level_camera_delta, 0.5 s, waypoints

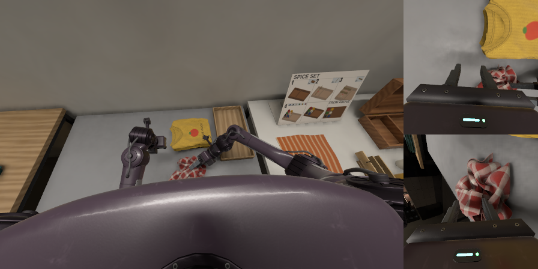R -37 718 186, -71 58 -40, 45 81 37, 51. L -216 632 263, -2 98 21, 99 0 10, 44. Base. Head -6 62. Camera 1534, 0 88 47, 100 0 0

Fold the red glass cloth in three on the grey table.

R500500500500500500465 L500500500 B500500500
